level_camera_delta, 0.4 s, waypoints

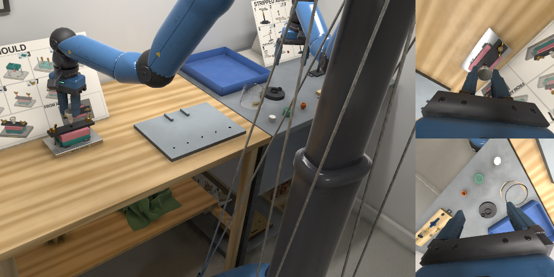R 369 646 1505, 0 100 0, -99 0 -16, 94. L -352 722 1158, 0 100 0, -94 0 35, 31. Base. Camera 844, 5 56 83, 100 -10 0

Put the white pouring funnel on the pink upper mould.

R500500500 L500503500500500500469 B500500500
